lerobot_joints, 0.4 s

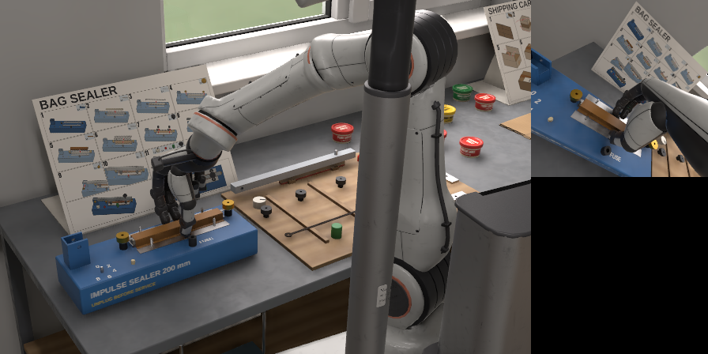R joints -26 -1 126 -36 25 36, 544 209 86, 0 0 -100, 99 13 0, 39, tips 21 36 177, 34 96 178, 9 97 178, -14 57 94, -31 56 84. Torso joints 388. Base. Camera -729 631 887, 80 -39 -47, -43 -90 1
{"j1.pos": -25.6, "j2.pos": -0.6, "j3.pos": 126.0, "j4.pos": -36.4, "j5.pos": 25.1, "j6.pos": 36.3, "grip.pos": 28, "thumb_x.pos": 20.8, "thumb_y.pos": 36.5, "thumb_z.pos": 176.5, "index_x.pos": 34.0, "index_y.pos": 96.4, "index_z.pos": 178.1, "middle_x.pos": 9.0, "middle_y.pos": 96.7, "middle_z.pos": 178.2, "ring_x.pos": -14.1, "ring_y.pos": 57.1, "ring_z.pos": 93.6, "little_x.pos": -30.8, "little_y.pos": 55.9, "little_z.pos": 83.9, "t1.pos": 388.5, "forward.pos": 0.0, "left.pos": 0.0, "turn_left.pos": 0.0}

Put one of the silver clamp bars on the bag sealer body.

{"j1.pos": -23.6, "j2.pos": -3.0, "j3.pos": 125.0, "j4.pos": -31.1, "j5.pos": 27.7, "j6.pos": 28.1, "grip.pos": 29, "thumb_x.pos": 21.0, "thumb_y.pos": 36.6, "thumb_z.pos": 176.5, "index_x.pos": 34.0, "index_y.pos": 96.5, "index_z.pos": 178.1, "middle_x.pos": 9.0, "middle_y.pos": 96.8, "middle_z.pos": 178.2, "ring_x.pos": -14.2, "ring_y.pos": 57.4, "ring_z.pos": 93.9, "little_x.pos": -30.5, "little_y.pos": 56.0, "little_z.pos": 84.0, "t1.pos": 388.4, "forward.pos": 0.1, "left.pos": 0.0, "turn_left.pos": 0.0}
